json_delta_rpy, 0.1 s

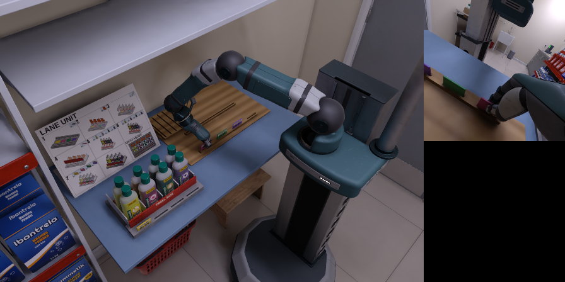R 177 -429 905, -27 2 -96, 1 100 2, 0, tips 16 40 123, 21 52 126, 7 53 124. Base. Camera 885 348 2022, -48 -50 -72, -73 69 1

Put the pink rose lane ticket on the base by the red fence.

{"arm": {"position": {"x": 0.4, "y": 0.7, "z": 9.3}}}
